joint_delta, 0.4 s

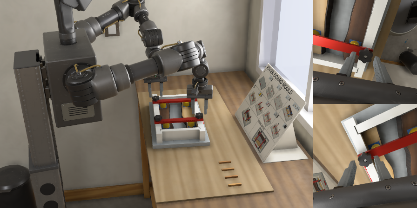R joints 100 -2 -113 71 -71 17 95, 580 -28 1007, 0 0 -100, -93 37 0, 43. L joints 111 27 -124 123 -60 3 -98, 442 207 1005, 0 0 -100, -99 17 0, 42. Torso joints 812. Base. Camera -15 -1609 1904, 22 86 -45, 96 -26 -4

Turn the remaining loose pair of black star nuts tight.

R576641491762529480605527 L613615496593460568473528 B500500500
